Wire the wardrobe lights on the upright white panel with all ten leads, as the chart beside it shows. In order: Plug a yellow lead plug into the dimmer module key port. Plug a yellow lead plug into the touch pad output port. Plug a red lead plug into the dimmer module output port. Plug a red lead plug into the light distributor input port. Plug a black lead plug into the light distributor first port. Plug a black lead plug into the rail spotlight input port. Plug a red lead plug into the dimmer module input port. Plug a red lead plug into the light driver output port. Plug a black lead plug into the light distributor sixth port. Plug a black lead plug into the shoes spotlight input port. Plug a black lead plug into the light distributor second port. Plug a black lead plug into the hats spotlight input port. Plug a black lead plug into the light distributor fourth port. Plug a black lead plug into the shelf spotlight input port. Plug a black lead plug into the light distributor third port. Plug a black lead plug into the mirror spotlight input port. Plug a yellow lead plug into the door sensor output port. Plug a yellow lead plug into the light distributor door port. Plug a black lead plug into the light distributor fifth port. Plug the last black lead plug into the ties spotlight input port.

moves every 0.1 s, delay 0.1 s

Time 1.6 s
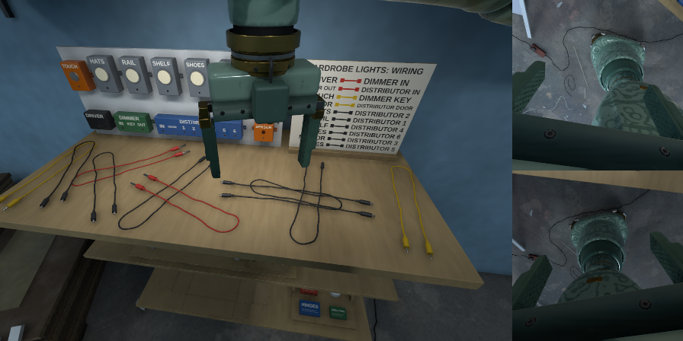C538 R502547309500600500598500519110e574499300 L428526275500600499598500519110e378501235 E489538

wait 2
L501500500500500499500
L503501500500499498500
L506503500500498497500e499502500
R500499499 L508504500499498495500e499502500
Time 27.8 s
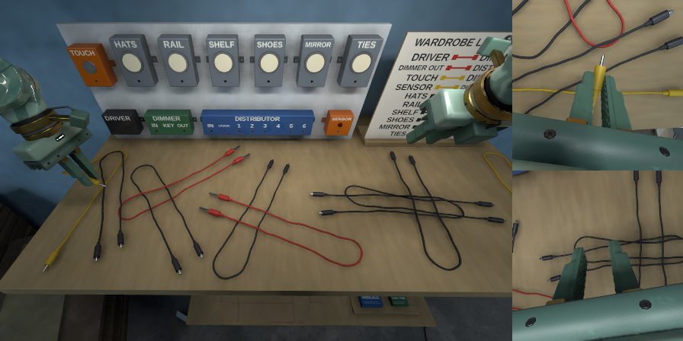C545 R579567335500587550600500500026e631523256 L411594335521598495481499402010e375541269 E500545

L521497528501468492500
L521499528502467489500
L520499529504467488500
L519499531505468489500
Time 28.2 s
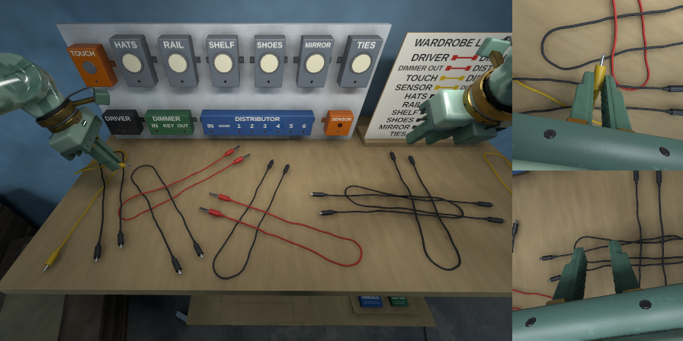C545 R579568335500587550600500500026e631523256 L420594347533594509528499404010e378540274 E500545

L517499532507468490500
L515500533508467491500
L512501533506467494500e506499507
L509502532504467497500e512495515
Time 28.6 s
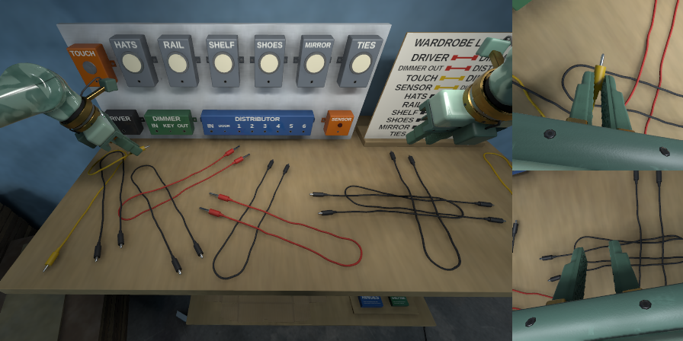C545 R579567335500587550600500500026e631523256 L427594361535588533569499428010e380543276 E500545

L506502532502467500500
L503503531501468501500
L500504528501468501500
L498503523501469501500
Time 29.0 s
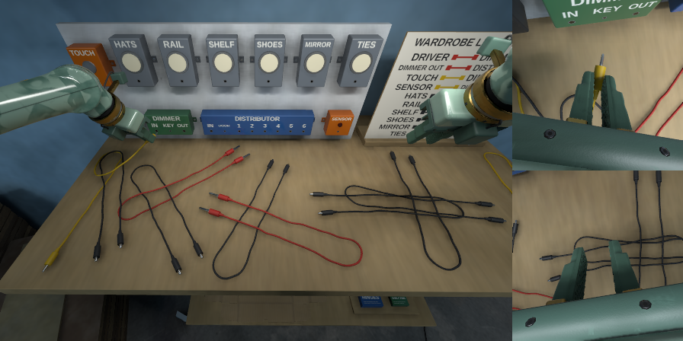C545 R579567335500587550600500500026e631523256 L430595374517587547594499467010e387540283 E500545

L498501516501475501500
L498501509501483500500
L498500503501492500500
L498500500
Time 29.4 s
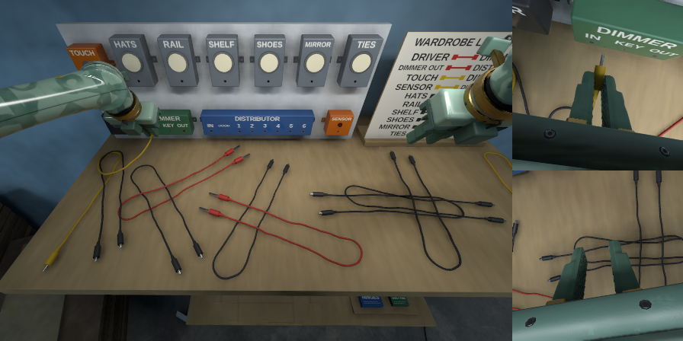C545 R579567335500587550600500500026e631523256 L429596380502587550600499497010e395539289 E500545

hold
hold
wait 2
L501499499
L505500500
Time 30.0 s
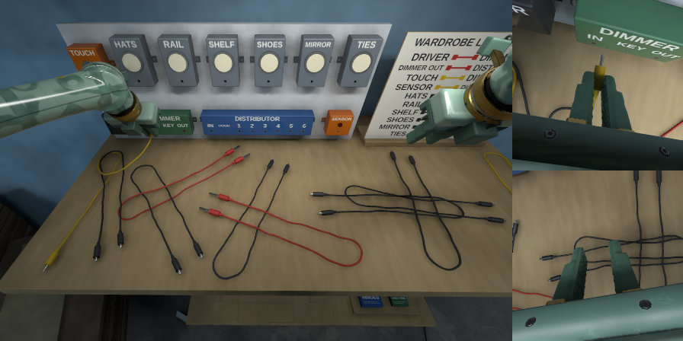C545 R579567335500587550600500500026e631523256 L429596380501586550600500499010e395539290 E500545

L510503500
L515508500
L517511501500500501500
L513512503
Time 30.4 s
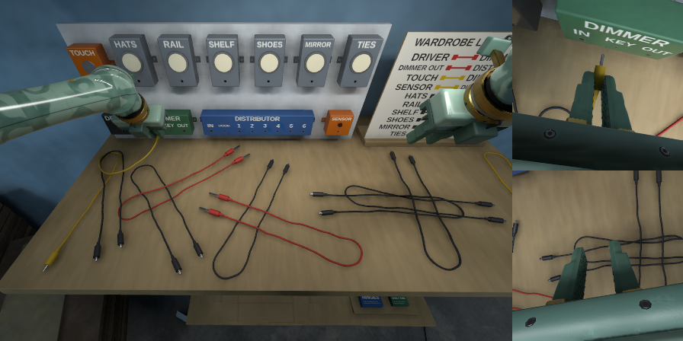C545 R579567335500587550600500500026e631523256 L433598381501586550600500499010e397540291 E500545

L508511506
L503506506
L501502506
L500500505
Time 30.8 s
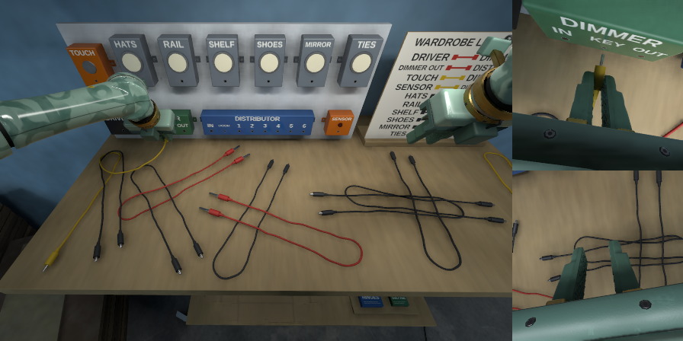C545 R579567335500587550600500500026e631523256 L436602383500587550600500499010e401542293 E500545

L500499505
L501499506
L500499507
L500500508
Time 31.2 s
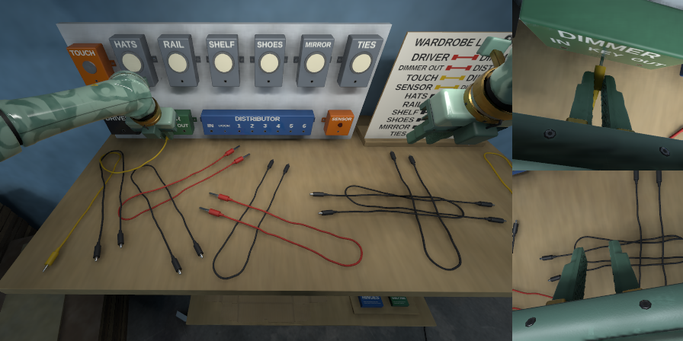C545 R579567335500587550600500500026e631523256 L436602386500587550600500499010e403543295 E500545

L500500510
L501500509
L500499510
hold
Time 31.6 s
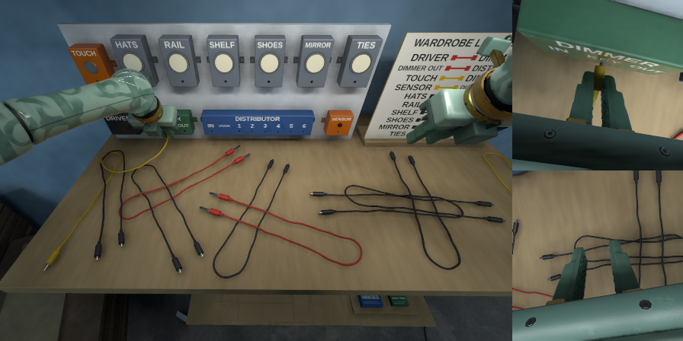C545 R579567335500587550600500500026e631523257 L436603388500587549600501499010e407544297 E500545

hold
hold
L500500503
L500500501502500500514e497496499
L500500500
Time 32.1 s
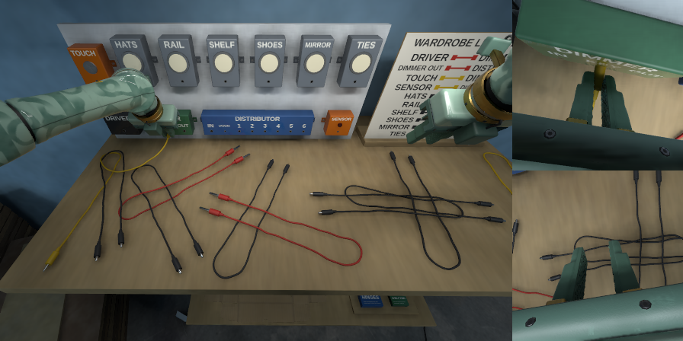C545 R579567335500587550600500500026e631523257 L436603388500587549600501499010e407544297 E500545

hold
hold
L500498499
L500495498
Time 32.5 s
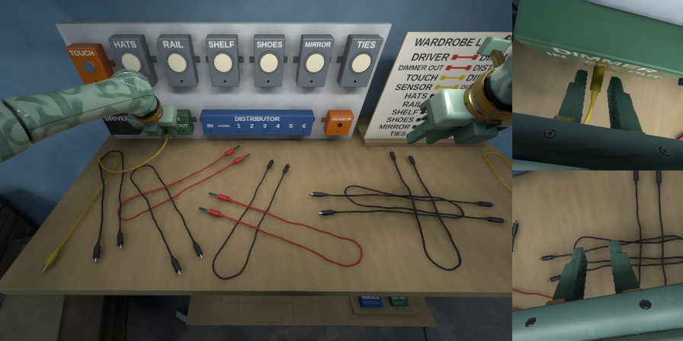C545 R579567335500587550600500500026e631523256 L436603388500587550600501499024e406543296 E500545

L500491495
L499486488
L499483481500502500500
L499483475500510500500
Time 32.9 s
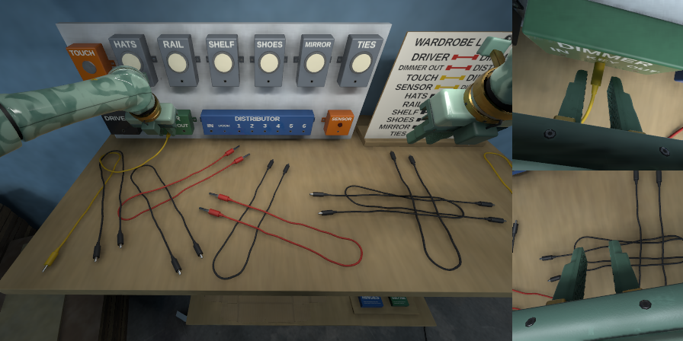C545 R579567335500587550600500500026e631523256 L436600386500586550600501499024e403541295 E500545

L498486470499518500522
L497489467499526500500
L497492465499531500500
L496494465499534500500
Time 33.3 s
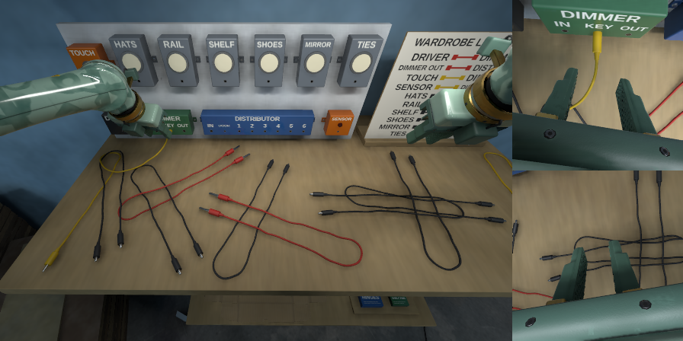C545 R579567335500587550600500500026e631523256 L436593374511586549597501476046e391538287 E500545

L494496465499534500500
L492498464498534502500
L490499463496534504500
L488499463494534506500e491496489
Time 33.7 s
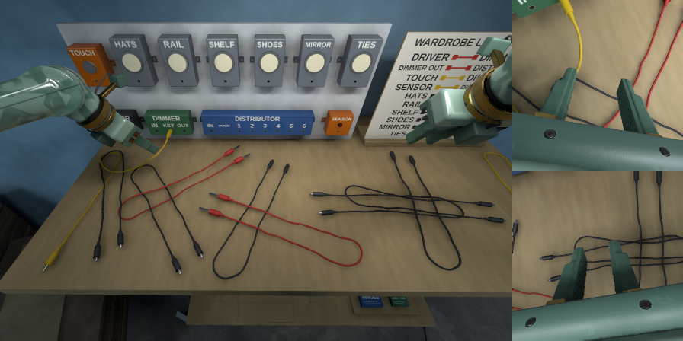C545 R579567335500587550600500500026e631523256 L433591359531587538575502434046e380540276 E500545

L486500463493534508500
L483501464494534511500
L481502465495534512500
L480502466497534512500
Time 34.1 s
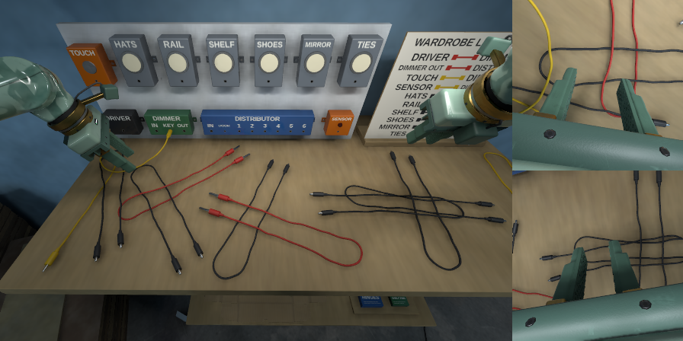C545 R579567335500587550600500500026e631523256 L427591344533593515535503406046e377539272 E500545

L480502467498534512500
L479502468499534508500
L479503468499534504500
L479504468499534502500
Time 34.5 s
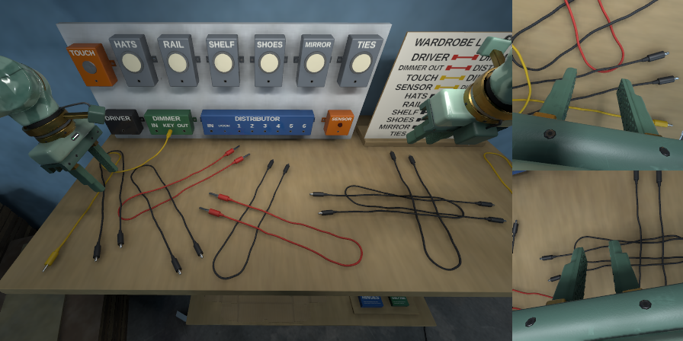C545 R579567335500587550600500500026e631523256 L419592331522598500486503401046e373539267 E500545

L479504469499534501500
L479506470499534501500
L478508471499534501500
L478511472498533500500
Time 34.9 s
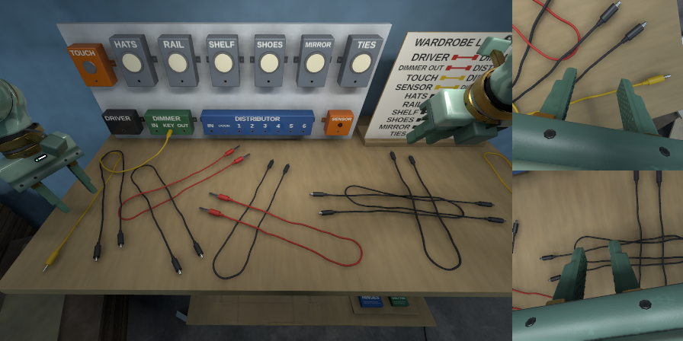C545 R579567335500587550600500500026e631523256 L410594318517598490441502419046e369540259 E500545

L479514473497533499500
L482519475492533497500
L485522478487533495500e503504507
L489523484484533495500
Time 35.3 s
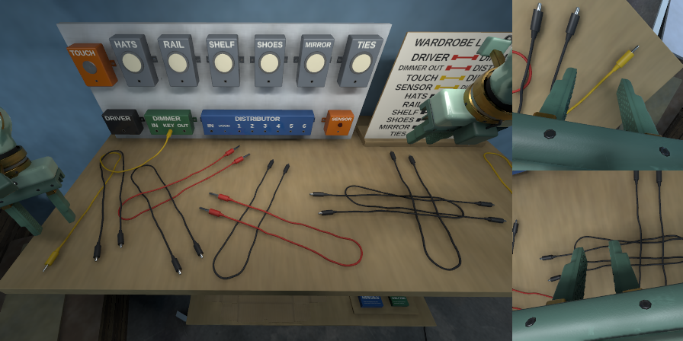C545 R579567335500587550600500500026e631523256 L401600307511597478410501456046e367542253 E500545

L492520489484531497500
L496515493487525499500
L498509497492517501500
L499503499496508501500
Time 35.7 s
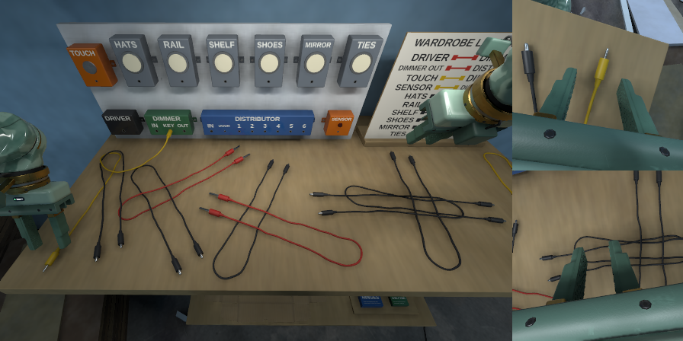C545 R579567335500587550600500500026e631523256 L397609301501589454400501499046e371545261 E500545

hold
L500500500500500500500
L500500500
L500500499500500500480
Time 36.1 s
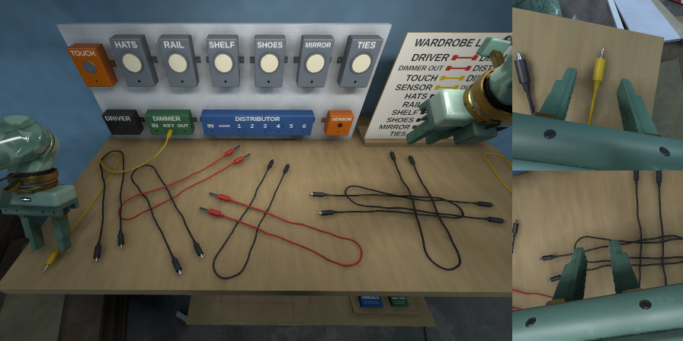C545 R579567335500587550600500500026e631523256 L397610301497587451400500506046e372546264 E500545

L500501498500499500500
L499504498
L499505498499499501500
L499505497499498501500
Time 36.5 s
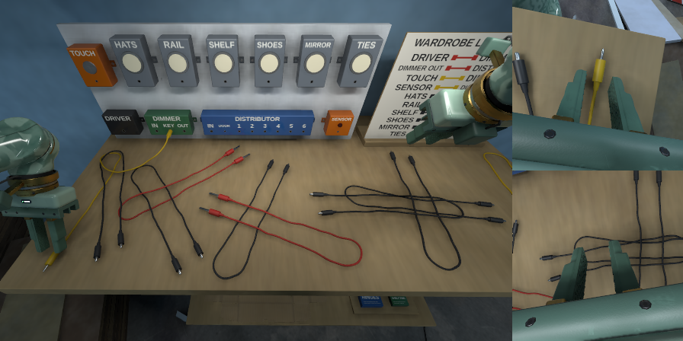C545 R579567335500587550600500500026e631523256 L397611301498587451400500505026e372546263 E500545

L499505497
L499505497
L500504497
L501504496
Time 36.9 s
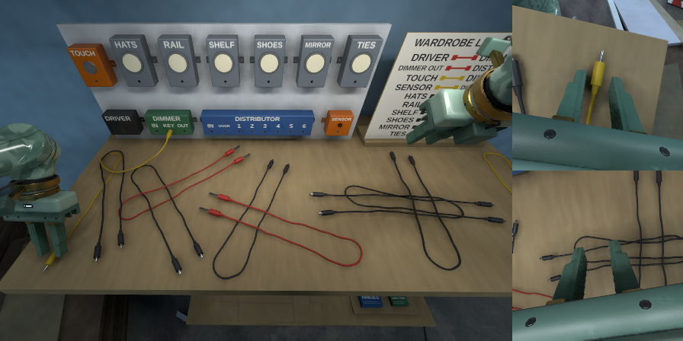C545 R579567335500587550600500500026e631523256 L396614300498587450400500504026e372547263 E500545

L500503495
L500503495
L500500500
hold
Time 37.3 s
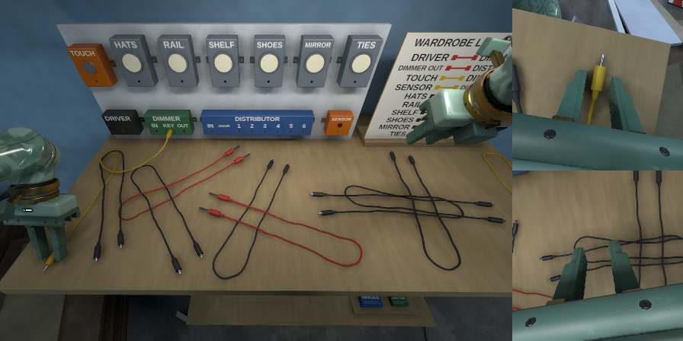C545 R579567335500587550600500500026e631523256 L397615299498587451400500504026e371548262 E500545

hold
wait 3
L500499499500500500474
hold
hold
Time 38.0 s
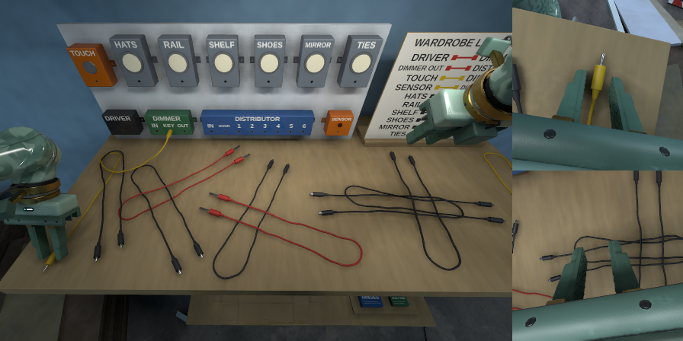C545 R579567335500587550600500500026e631523256 L397615299498587450400500504026e371548262 E500545

hold
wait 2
L500496500
L500490501
L500482503501499500500
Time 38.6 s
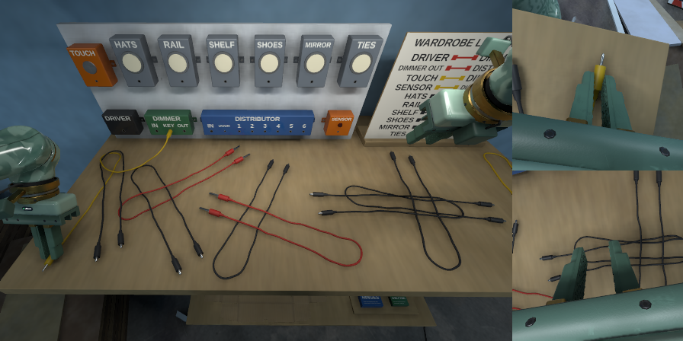C545 R579567335500587550600500500026e631523256 L397613299498587450400500504010e371547262 E500545

L500476506502496500500
L499472511506487500500
L499472516510478501500
L499473521514473502500
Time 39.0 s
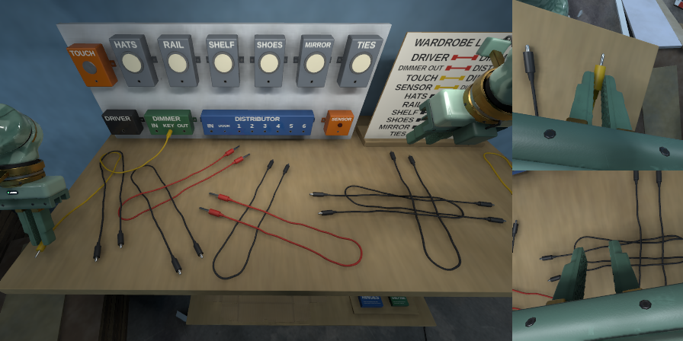C545 R579567335500587550600500500026e631523256 L396603303504590456400499491010e370543261 E500545

L499474524515470504500
L498475526513468505500
L498476526511467505500
L497477526506468504500
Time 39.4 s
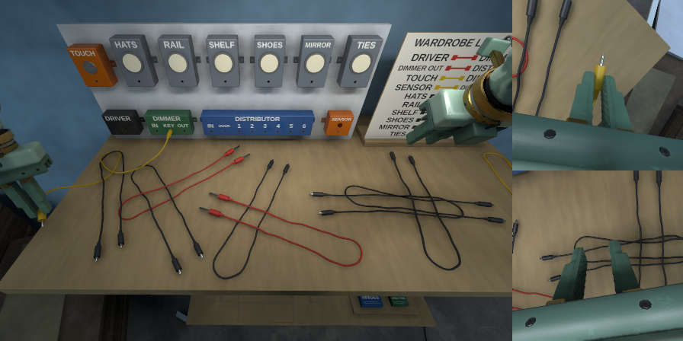C545 R579567335500587550600500500026e631523256 L396593313513597478414500448010e368540257 E500545

L497477526502468502500
L498477527500468500500
L498478527501468500500
L497478526501468500500
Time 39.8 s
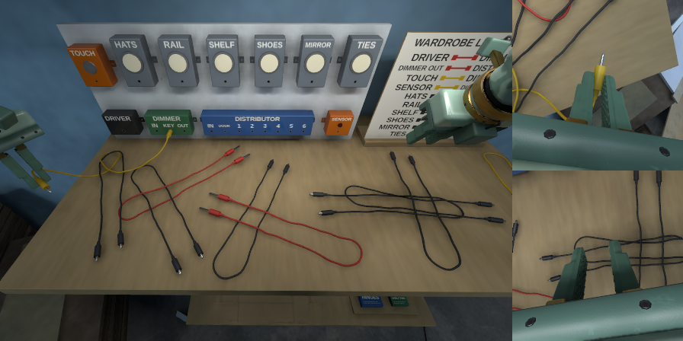C545 R579567335500587550600500500026e631523256 L395583325518598488448499415010e370536260 E500545

L497478526500468500500
L497479527500467498500
L498479528500467495500e509488513
L498478528501468492500e508489511
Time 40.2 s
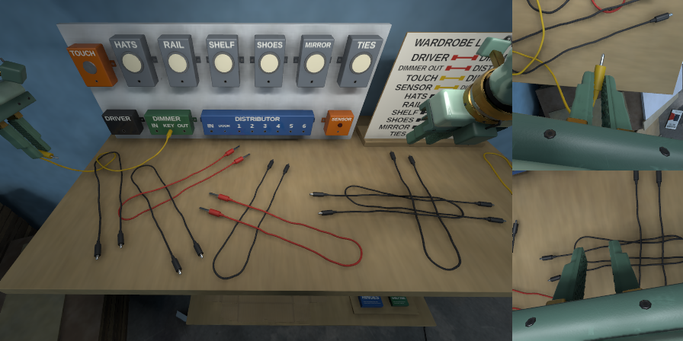C545 R579567335500587550600500500026e631523256 L394574336523597498493499400010e373533266 E500545

L499478529502468490500e507492508
L498481530504468489500e504495505
L498480532505468489500
L498481533507468490500
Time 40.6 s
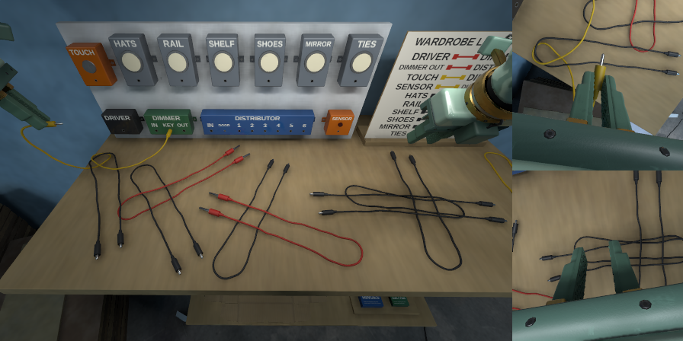C545 R579567335500587550600500500026e631523256 L393565349535593514539499408010e376528270 E500545

L497482534507467491500
L496486534506467495500
L495489535504468498500
L495492535502468500500
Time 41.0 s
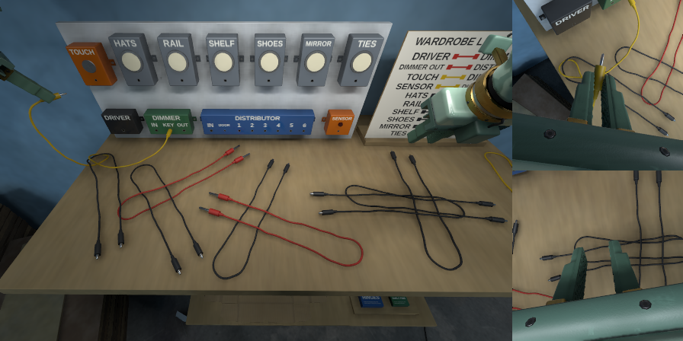C545 R579566335500587550600500500026e631523256 L392558363532587537577499436010e378526272 E500545

L495494534501467501500
L495497530501467501500
L495499524501469501500
L496501516501476501500
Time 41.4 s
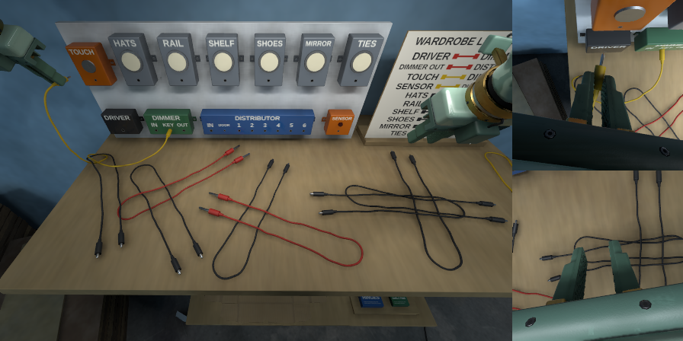C545 R579567334500587550600500500026e631523256 L389557377511587548598499479010e385523279 E500545

L498501510501484501500e508492505
L499501504501492501500e504495503
hold
hold
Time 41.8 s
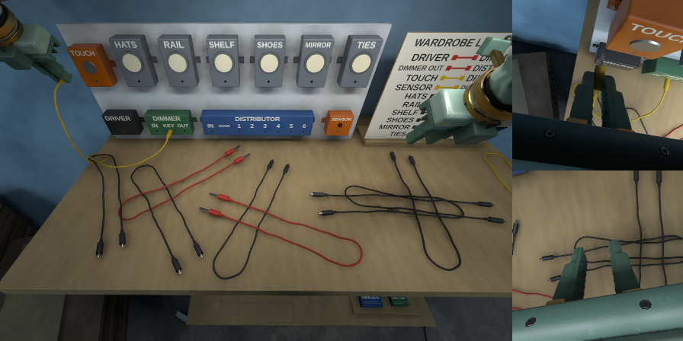C545 R579567335500587550600500500026e631523256 L389558381501587550600500499010e389521283 E500545

hold
hold
hold
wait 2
L501499500
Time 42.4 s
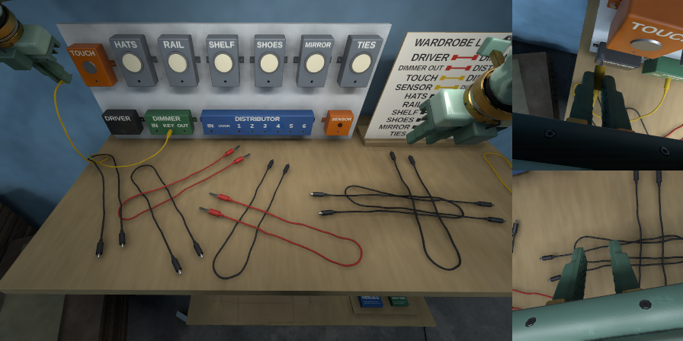C545 R579567335500587550600500500026e631523256 L389558381501587550600500499010e389522282 E500545

L507500499
L514502499
L519507500
L522511501
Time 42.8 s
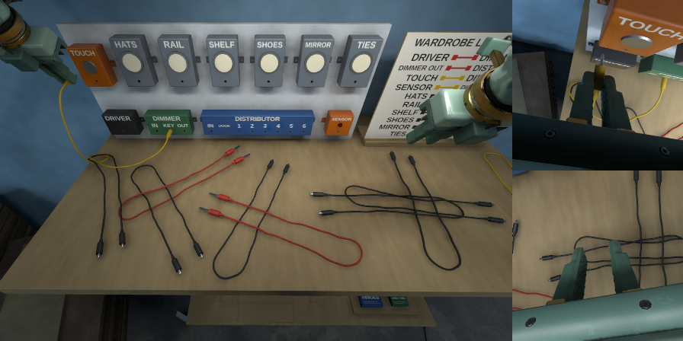C545 R579567335500587550600500500026e631523256 L392559381500586550600500499010e388522282 E500545

L518512503
L511510505
L504506506
L501501506
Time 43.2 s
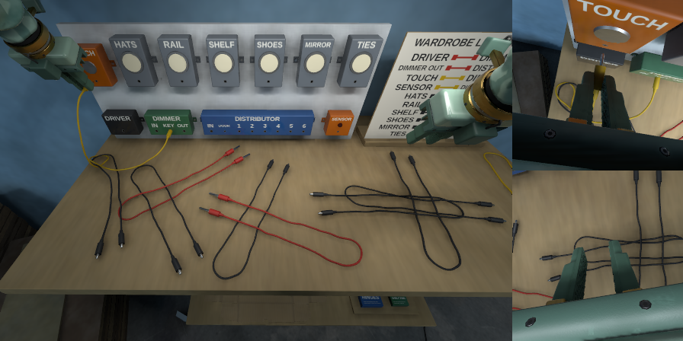C545 R579567335500587550600500500026e631523256 L399564383501587550600500499010e390523284 E500545

L501499505
L500499505
L500500506
L500500507
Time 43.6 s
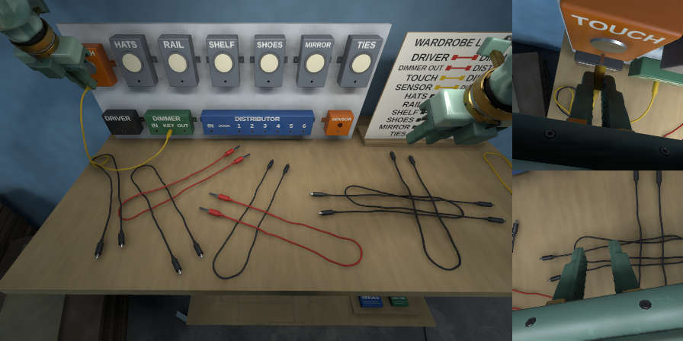C545 R579567335500587550600500500026e631523256 L399564385501587550600500499010e392524286 E500545

L501499508
L501499509500500500500
L501499509
L501499509
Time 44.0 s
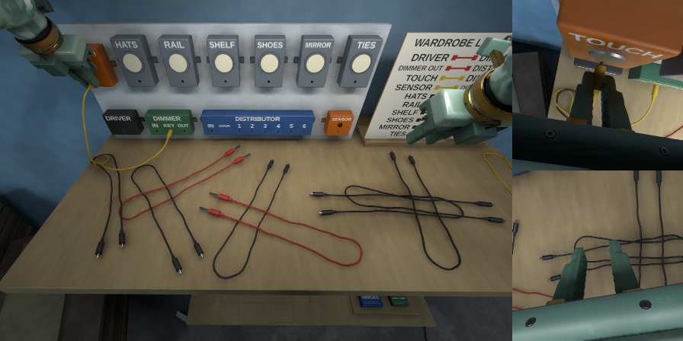C545 R579567335500587550600500500026e631523257 L399564388501587549600500499010e397524290 E500545

hold
L501500506
hold
hold
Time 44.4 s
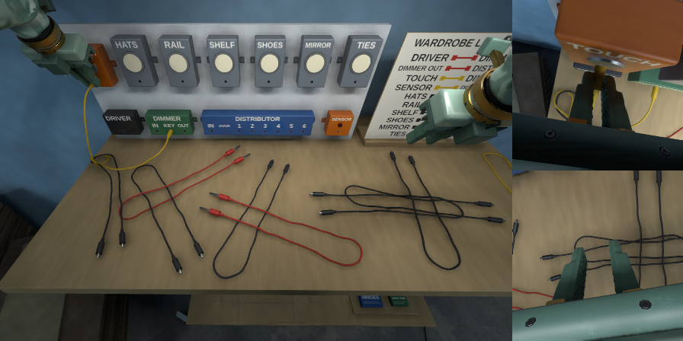C545 R579567335500587550600500500026e631523257 L399564389501587549600500499010e399524291 E500545

L500499502
L500499500502500500514
hold
hold
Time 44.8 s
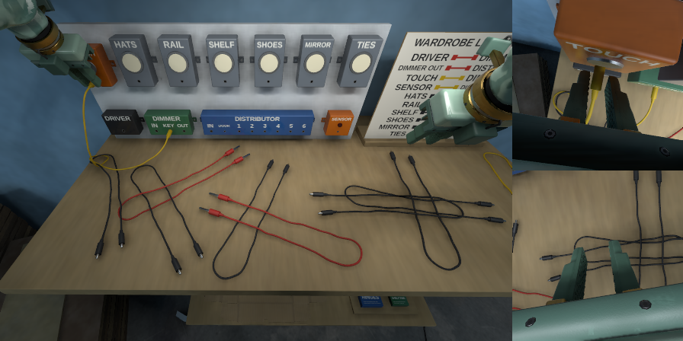C545 R579567335500587550600500500026e631523256 L399564389500587550600500499024e398524290 E500545

hold
L499498498
L499493495
L500486489
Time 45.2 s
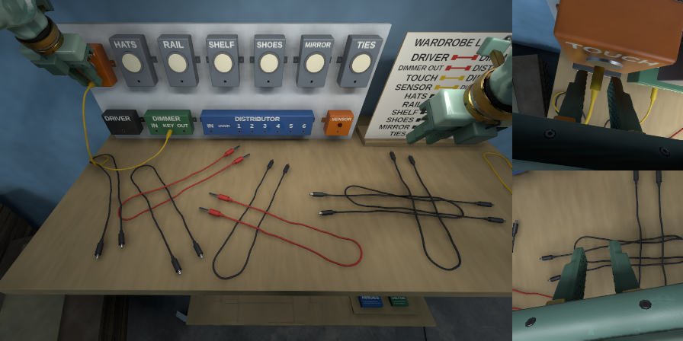C545 R579567335500587550600500500026e631523256 L399563389501587550600500499024e397524290 E500545

L501480474
L502478458500501500484e465486466
L506484445500504500500e459490456
L511493438499506499500e461498454
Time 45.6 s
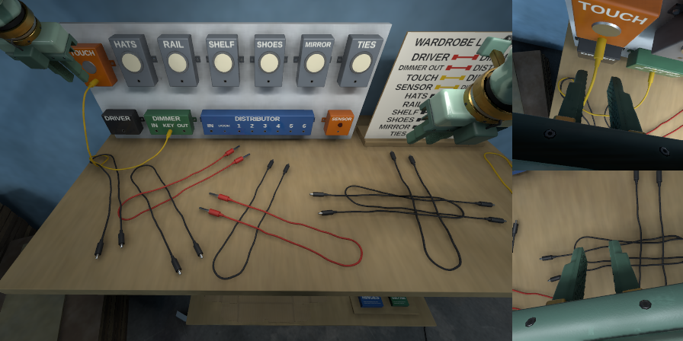C545 R579567335500587550600500500026e631523256 L400555376501586551600501498024e387520281 E500545

L518502437499509499500e466505455
L525509440499511500500
L534516446499512500500
L543520455498512499500
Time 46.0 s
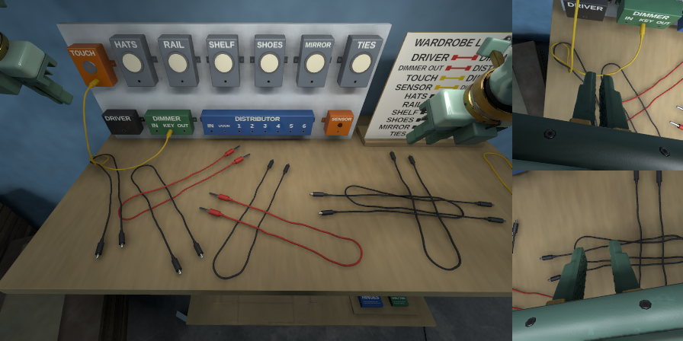C545 R579567335500587550600500500026e631523256 L408557350507586551599501485007e372522262 E500545

L551525468498512499500
L557528480499512500500
L560530492499512500500
L561529502499512500500e520496535
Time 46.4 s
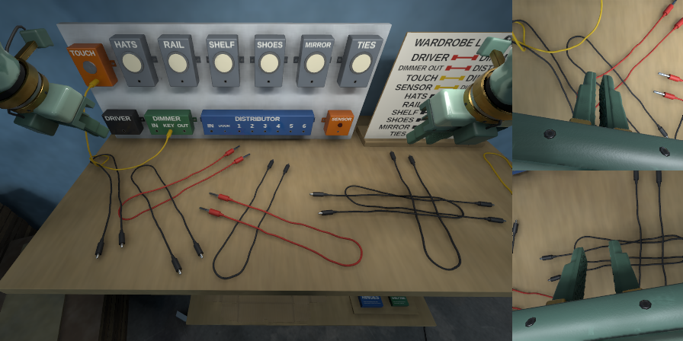C545 R579567335500587550600500500026e631523256 L430567338515586548595501468007e370525259 E500545

L561528512500512500500e526496542
L559527520500512500500e533500544
L556527527500512499500
L553525532501512499500
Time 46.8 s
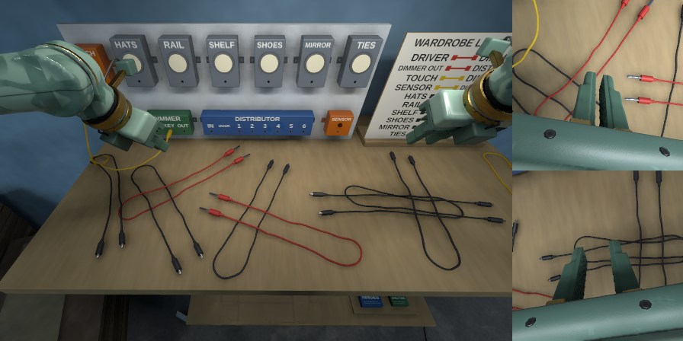C545 R579568335500587550600500500026e631523257 L451578343522587545589501455007e381524276 E500545

L551526535501512499500
L548527538501511500500
L544531538501511500500
L539534536501512499500
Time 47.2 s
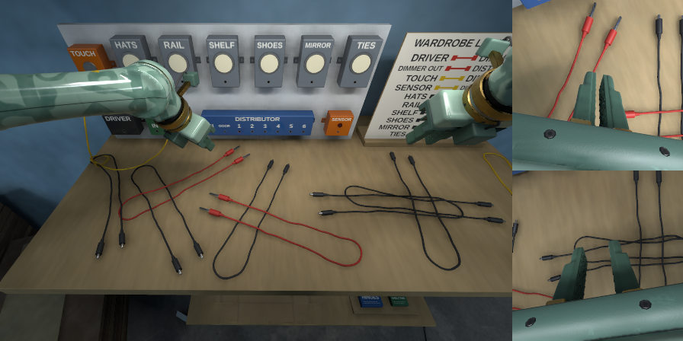C545 R579568335500587550600500500026e631523256 L475591359530587540579501439007e400530292 E500545

L529537528501511499500
L519536519501510500500
L510528510501508500500
L504518504501506500520
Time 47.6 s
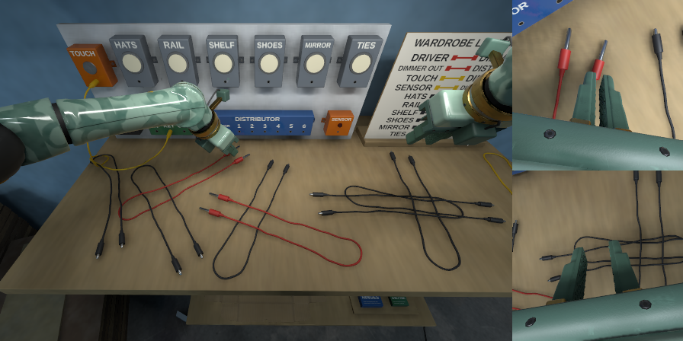C545 R579568335500587550600500500026e631523256 L486606370536587535569500427007e416543300 E500545

L501509501
hold
L500500500
hold
hold
